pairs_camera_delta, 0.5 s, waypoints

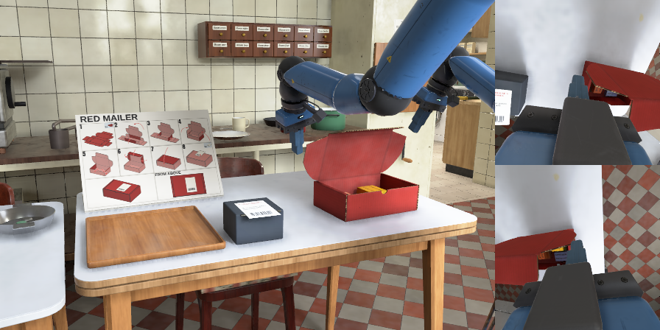R 512 -115 1357, -34 82 46, 89 11 45, 0. L 136 -46 1211, 11 82 56, 88 -34 34, 0. Base. Camera 1165, 0 -98 -22

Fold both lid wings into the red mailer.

R: position x=-11 y=+30 z=+28 rotation rx=-6.3 ry=-1.0 rz=-0.1 | L: position x=+4 y=+0 z=+12 rotation rx=+0.1 ry=-0.1 rz=+0.0 grip=+1 | base forward=+0 left=+0 turn_left=+0.0
